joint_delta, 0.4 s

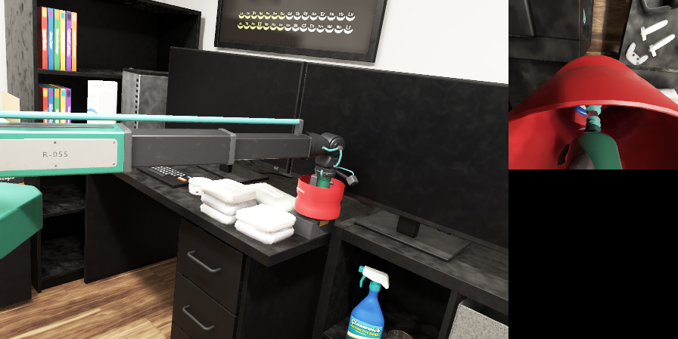R joints -30 91 237 229 0 -91 57, 866 480 97, 0 0 -100, -44 -90 0, 0. Torso joints 517. Camera 611 -698 499, 3 97 -26, 99 1 12

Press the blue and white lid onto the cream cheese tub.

R500484500500500517500500
